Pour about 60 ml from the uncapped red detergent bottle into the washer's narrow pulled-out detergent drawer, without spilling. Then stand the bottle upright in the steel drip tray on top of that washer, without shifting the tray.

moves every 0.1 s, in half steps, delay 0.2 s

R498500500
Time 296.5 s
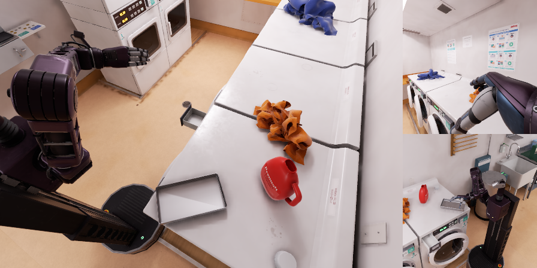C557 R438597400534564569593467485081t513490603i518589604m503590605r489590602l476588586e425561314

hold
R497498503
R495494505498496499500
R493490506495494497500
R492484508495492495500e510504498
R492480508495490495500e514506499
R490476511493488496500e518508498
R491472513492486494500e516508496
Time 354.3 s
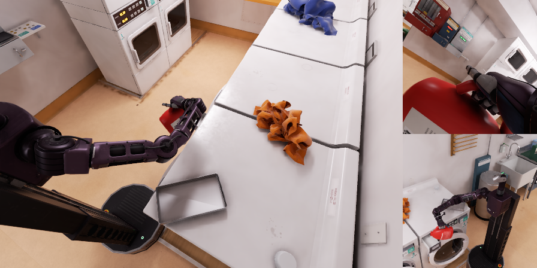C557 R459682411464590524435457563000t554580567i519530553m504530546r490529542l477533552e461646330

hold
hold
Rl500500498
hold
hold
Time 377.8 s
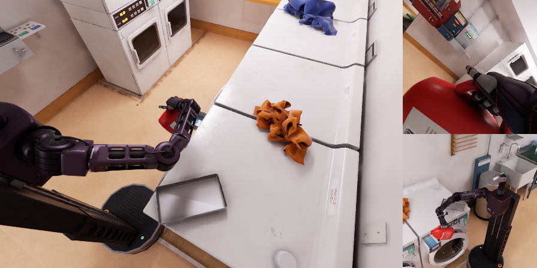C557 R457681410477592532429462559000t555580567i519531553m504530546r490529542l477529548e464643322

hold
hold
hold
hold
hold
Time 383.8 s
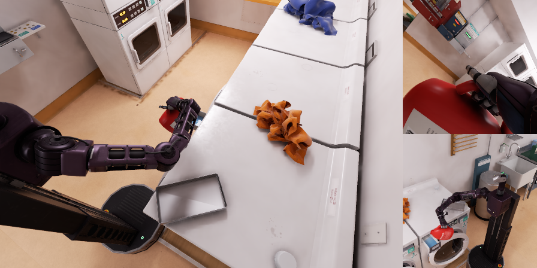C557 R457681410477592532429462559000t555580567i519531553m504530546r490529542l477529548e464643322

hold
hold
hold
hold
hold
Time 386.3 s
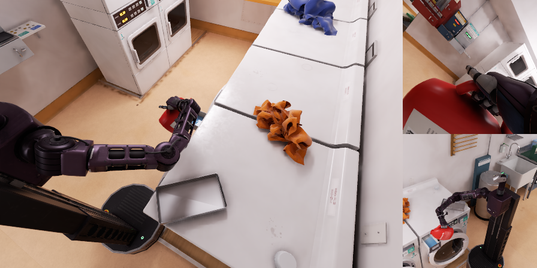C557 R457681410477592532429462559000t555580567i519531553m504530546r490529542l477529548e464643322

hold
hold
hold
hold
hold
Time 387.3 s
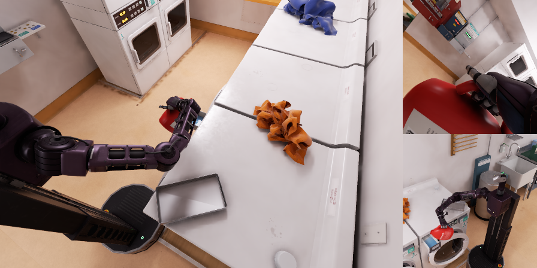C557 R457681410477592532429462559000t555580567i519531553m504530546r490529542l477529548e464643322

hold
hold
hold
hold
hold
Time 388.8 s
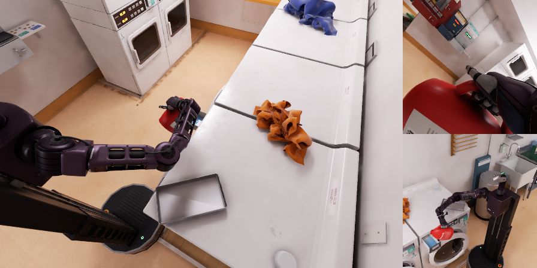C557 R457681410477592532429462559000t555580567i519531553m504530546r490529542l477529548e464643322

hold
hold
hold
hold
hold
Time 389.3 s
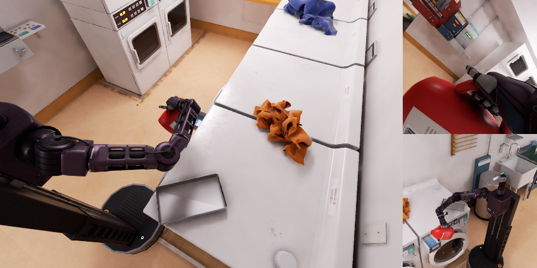C557 R457681410477592532429462559000t555580567i519531553m504530546r490529542l477529548e464643322

hold
hold
hold
hold
hold
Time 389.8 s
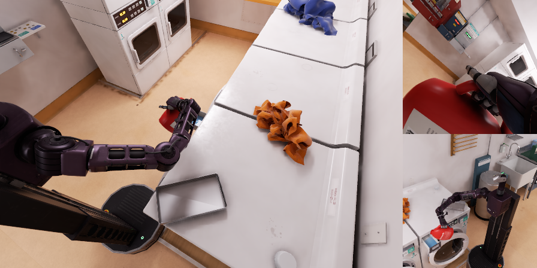C557 R457681410477592532429462559000t555580567i519531553m504530546r490529542l477529548e464643322

hold
hold
hold
hold
hold
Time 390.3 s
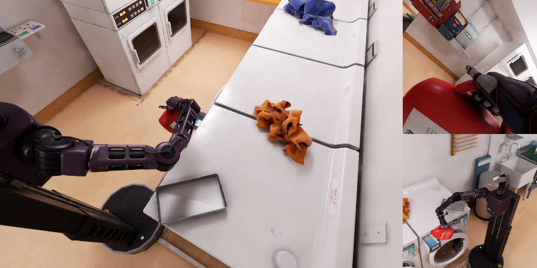C557 R457681410477592532429462559000t555580567i519531553m504530546r490529542l477529548e464643322

hold
hold
hold
R497490497501500496500
R497490497504500493500
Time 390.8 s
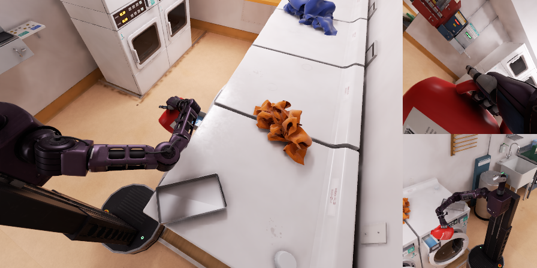C557 R457681410477592532429462559000t555580567i519531553m504530546r491529542l477529548e464643322

R497488495509498486500
R494486493512496483500
R496482491517496477500
R495482489520496473500
R497482488526496469500
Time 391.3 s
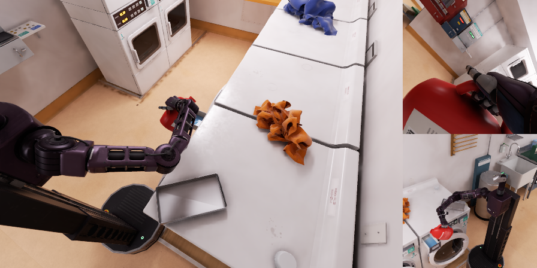C557 R457680409486591539424465554000t555580567i519531552m504530546r491529542l477529548e465643318

R497484486526496469500
R498482484528496471500
R500482482528494471500
R501484479530494470500
R501484479528496471500
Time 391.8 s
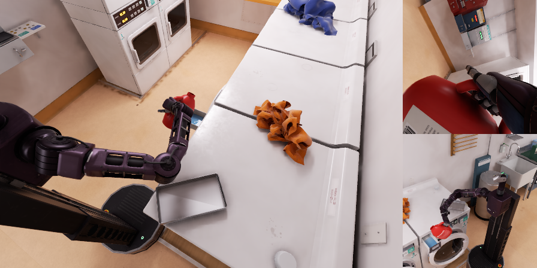C557 R458677407506581559414474545000t555580567i519531552m504530546r491529542l477529548e466641308

R503484477528496471500
R505482476530496470500
R506480474530496472500
R506478472530496472500
R507478468530496472500
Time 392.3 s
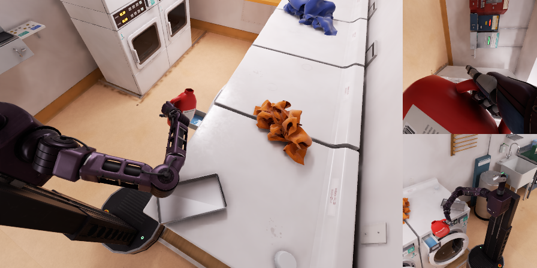C557 R460674402521560577408485536000t555580567i519531552m504530546r491529542l477529548e465640297

R507476468532496470500
R508474463530498472500
R513472458532498472500l499501497
R516468449530498472500
R519464440528500473500
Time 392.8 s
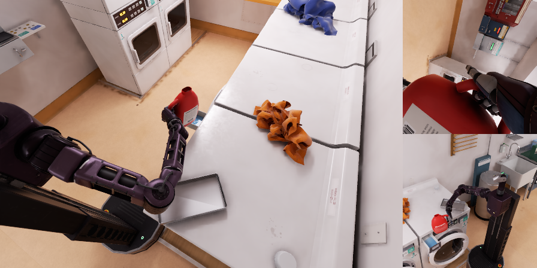C557 R464668394529534589405497532000t555580566i519531552m504530547r491529542l477528549e462640284

R522462427523504476500
R523462416520510481500
R525462406515516484500
R525462397510520489500
R521466392504524493500
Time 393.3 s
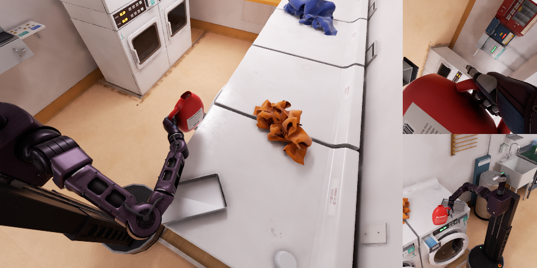C557 R470660375538514592407506537000t555581566i519531552m504530547r491529542l477528549e451641266

R519472391503528495500e406522424
R512480388503528495500e392540435
R508486389503530495500e381556450
R504494388501530496500e377564466
R502500387501528496500e377568484
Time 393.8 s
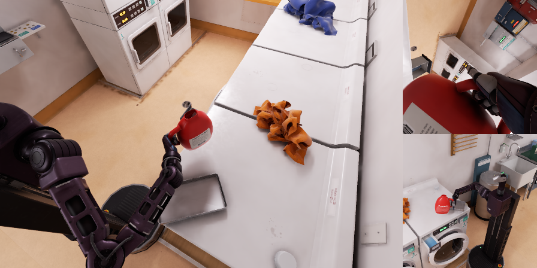C557 R475654347558512581418507557000t555581566i519531552m504530547r491529542l477528548e427646248

R496506388501528496500e379570502
R492510391501528496500e387558511
R489512394501526498500e399538510
R486512398501524498500e413534517
R485510413501520496500e430528519
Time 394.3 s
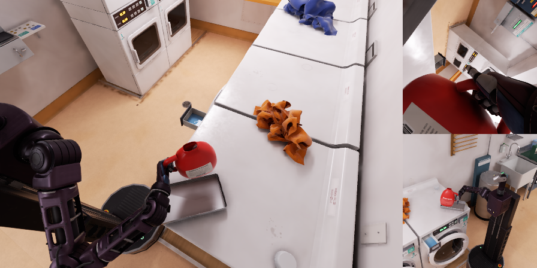C557 R475656317575512565434507575000t555581566i519531552m504530547r491529542l477528548e398659246

R488508431501516496500
R490506451501512496500
R493504471500508498500
R493500489
R496496499
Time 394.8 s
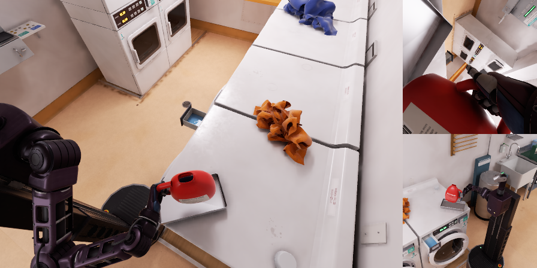C557 R473658300583512555444507583000t555581566i519531552m504530546r491529542l477528548e386661248

R497496503501500494500
hold
hold
R499496502499500494500
hold
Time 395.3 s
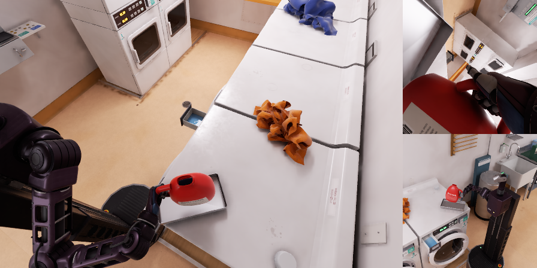C557 R473659300583511555445507583000t555581566i519531552m504530546r491529542l477528548e385662249

hold
R497500505497498497500
R497510505496498499500
R498524507493494504500
R498532509490492509500
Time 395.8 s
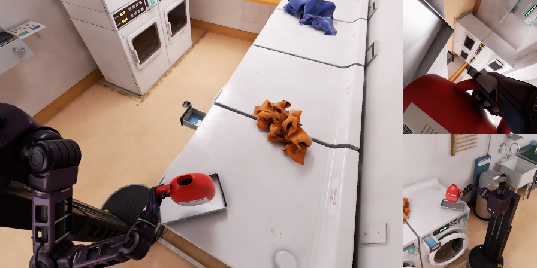C557 R473660300583513555444507582000t555581566i519531552m504530546r491529542l477528548e385661248

R498538509488492509500
R498538507489492507500
R497534505
R497528503498498499500
R497520503
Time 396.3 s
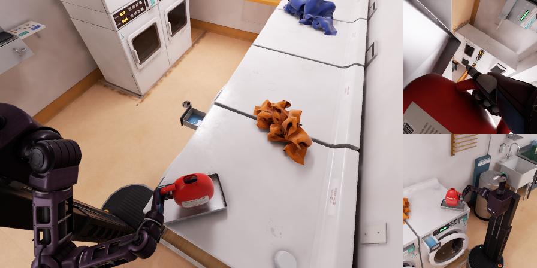C557 R473670301577524559438508578000t555581566i519531552m504530547r491529542l477528549e389660247

R497512503
hold
hold
hold
R497494503499500496500
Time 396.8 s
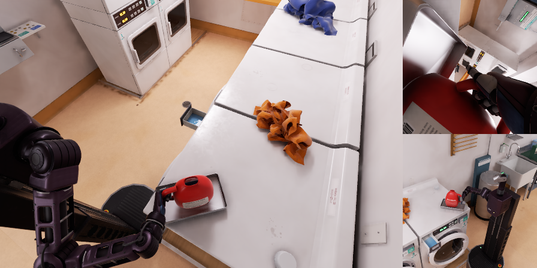C557 R473674301577524559438507578000t555581566i519531552m504530547r491529542l477528549e389662248

hold
R497498503
R497502503
R497506503
R499508504
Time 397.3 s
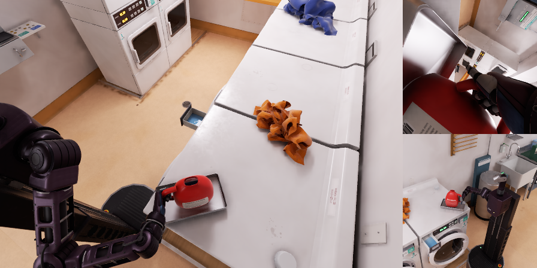C557 R473675301577525559438507578000t555581566i519531552m504530547r491529542l477528549e389662248

R499508504
R497506503
R499510502
R501496504
hold
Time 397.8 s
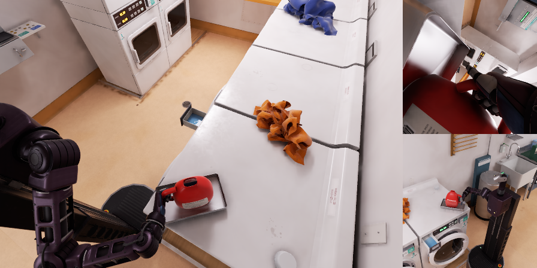C557 R472677301577525559438508578000t555581567i519531552m504530546r490529542l477528548e388662249

R503496503
hold
hold
hold
R499500502
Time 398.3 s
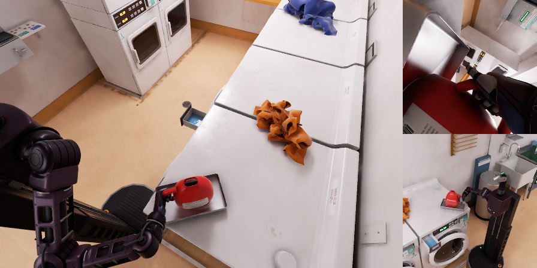C557 R472676301577525559438508578000t555580566i519531552m504530546r490529542l477528548e389662249

R500504502500500500500t499500501m500502497l500501498
Ri499502508m500502510r500500510l500503507
Rt500500501i499514526m500511531r500508530l499514521
Ri500530533m500535545r499530543l497524525
Rt498501500i501533526m500540536r498536536l496528520
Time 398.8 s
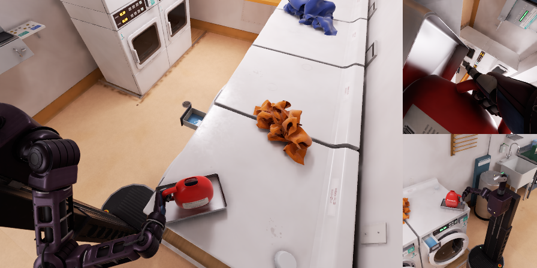C557 R473677301577526559438507578000t555580567i519533562m504530557r491528553l477531557e389662248

R499500506t500499500i501525511m500538517r498530518l498516508
Rt500499500i501511503m500520505l499507503
Rt500499500i500505501m500506501r500505501l500503501
Rm500498500r500502500
Rt500501500i500501500m500496500
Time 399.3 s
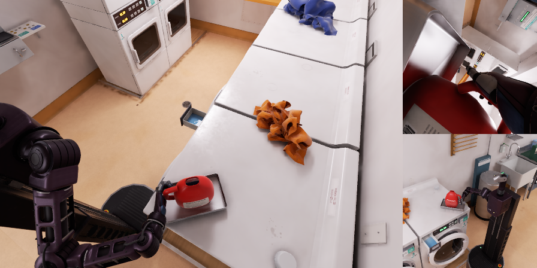C557 R473677301577525559438508578000t554580567i519566588m504575594r489565589l474556576e389662249

hold
R494498499
R488496495
R475490490
R462482487t501499500
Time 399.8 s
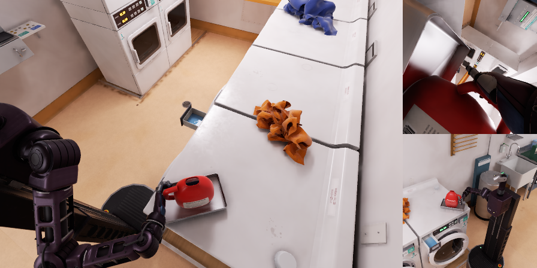C557 R472677300577525559438508578000t554581567i519567588m504571594r489566589l474558577e388662249

R451470485
R450456489t499500500
R456436496t499500500
R462418503
R469408507e481474488
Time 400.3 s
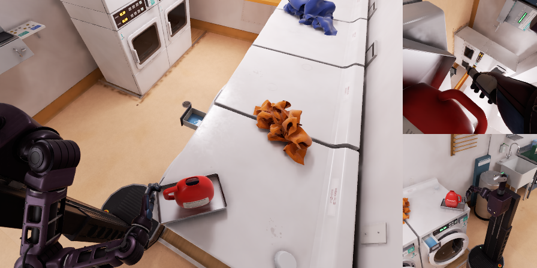C557 R461668297577525559438508578000t554580567i519567588m504571594r489566589l474558577e377656246

R474410510e491488496
R480430509e497494497
R487452507e502500500
R493476506
R497490505
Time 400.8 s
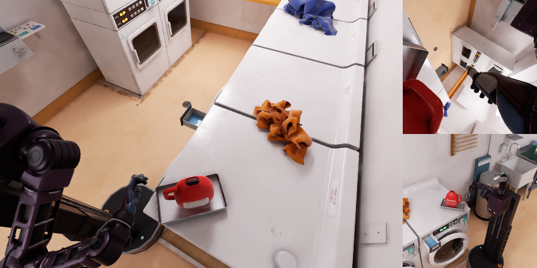C557 R455649298577526558438508578000t554580567i519567588m504571594r489566589l474558577e374652244

hold
hold
hold
hold
R501500506
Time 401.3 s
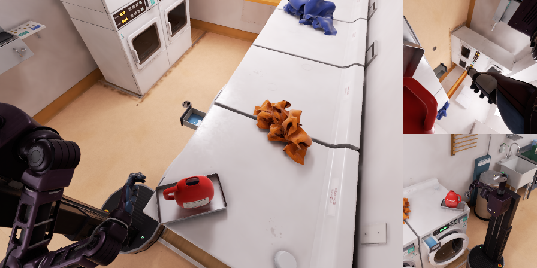C557 R454647298577525559438508578000t554580567i519567588m504571594r489566589l474558577e374652245

R502502508
hold
hold
hold
hold
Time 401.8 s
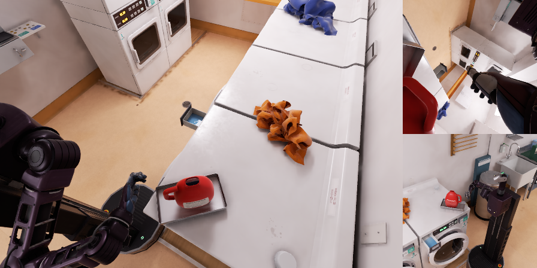C557 R455648299577525559438507578000t554580567i519567588m504571594r489566589l474558577e375652245

hold
hold
hold
hold
hold
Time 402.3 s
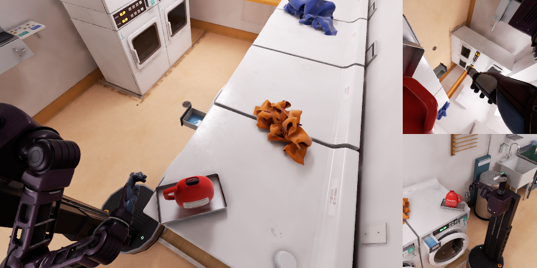C557 R455648299577525559438508578000t554580567i519567588m504571594r489566589l474558577e375652245

hold
hold
hold
hold
hold
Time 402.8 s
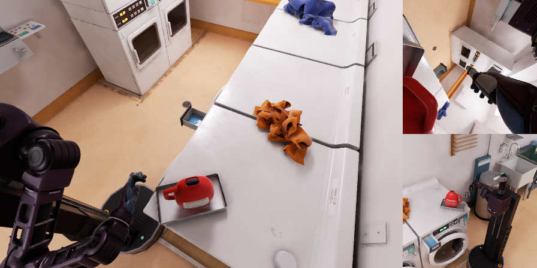C557 R455648299577525559438508578000t554580567i519567588m504571594r489566589l474558577e375652245

hold
hold
